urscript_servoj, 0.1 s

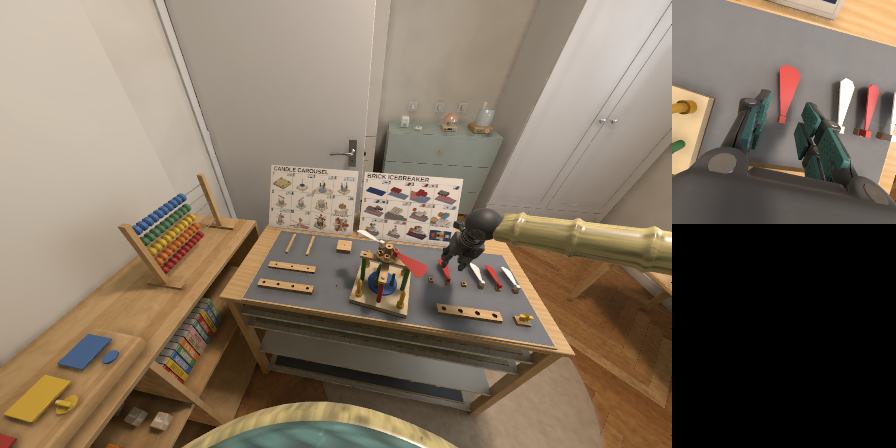R joints 109 48 60 111 79 62 -116, 768 -217 116, 32 1 -95, 3 -100 0, 42. Torso joints 588. Base. Camera 134 23 700, 76 22 -61, 28 -96 0
servoj([1.8939, 0.8427, 1.0534, 1.9387, 1.3736, 1.0821, -2.0248])
rq_move(159)
set_torso([0.588])
set_base([0.000, 0.000, 0.0000])

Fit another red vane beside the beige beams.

servoj([1.8666, 0.8498, 1.0354, 1.9223, 1.3608, 1.0277, -2.1178])
